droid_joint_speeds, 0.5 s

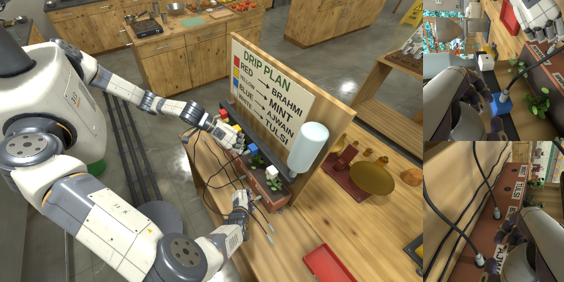R joints 68 52 -125 77 -135 -25 146, 567 -282 82, 74 7 -67, -9 100 0, 12, tips 17 28 106, 18 67 108, 6 44 74, -10 40 66, -21 40 59. L joints 38 2 -56 96 8 -63 -29, 576 -123 276, 70 14 -70, -19 98 0, 12, tips 18 -28 106, 17 -66 108, 6 -43 74, -10 -40 66, -22 -39 60. Torso joints 924. Base. Camera 342 -554 885, 18 61 -77, 94 -34 -5

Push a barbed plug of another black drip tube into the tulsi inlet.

[-1.12, 0.47, 1.30, 0.54, 1.28, 0.37, -1.60, 0.87, 0.000, 0.000, 0.000, 0.000, 0.000, 0.000, 0.000, 0.000, 0.000, 0.000, 0.000, 0.000, 0.000, 0.000, 0.000, -0.34, 0.24, 0.07, 0.56, -0.61, -0.50, 0.40, 0.87, 0.000, 0.000, 0.000, 0.000, 0.000, 0.000, 0.000, 0.000, 0.000, 0.000, 0.000, 0.000, 0.000, 0.000, 0.000, 0.000, 0.000, 0.000, 0.000]
